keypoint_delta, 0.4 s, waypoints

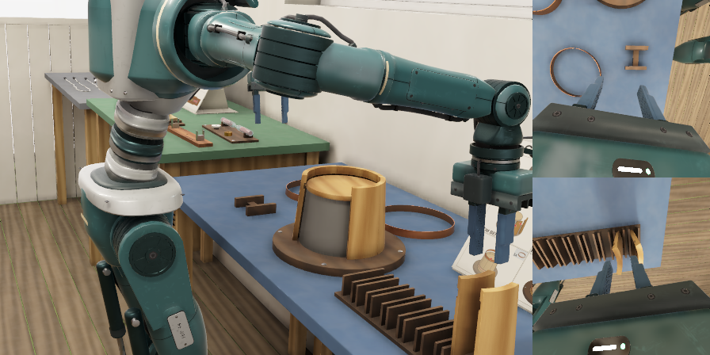R 331 334 836, 5 100 -6, 55 -8 -83, 33. L 27 307 1617, 7 97 -24, -97 1 -25, 61. Base. Camera 1330, 1 28 96, 100 -4 0

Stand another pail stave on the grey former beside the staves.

R497539501
